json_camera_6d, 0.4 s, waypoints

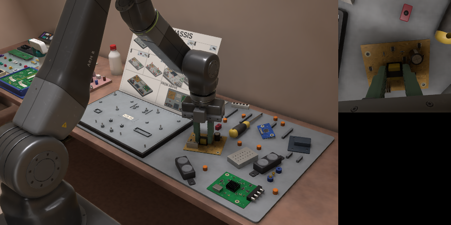R 100 73 1105, 7 86 50, 94 11 -32, 25. Base. Camera 1355, -7 -86 -50
{"arm": {"position": [0.100, 0.073, 1.105], "rotation": [0.331, -0.492, 0.805, 0.941, 0.113, -0.318], "gripper": 0.025}, "base": [0.000, 0.000, 0.000]}

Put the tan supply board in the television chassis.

{"arm": {"position": [0.099, 0.061, 1.099], "rotation": [0.331, -0.496, 0.803, 0.941, 0.107, -0.321], "gripper": 0.019}, "base": [0.000, 0.000, 0.000]}
